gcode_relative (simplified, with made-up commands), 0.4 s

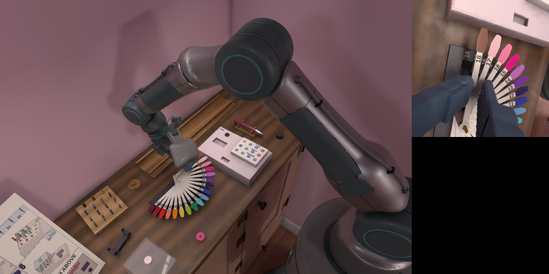R 543 84 74, -37 -19 -91, -93 7 36, 11. Camera 112 413 768, 49 -48 -73, -74 -67 -6

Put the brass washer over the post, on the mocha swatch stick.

G91 G1 X0.1 Y0.3 Z2.6
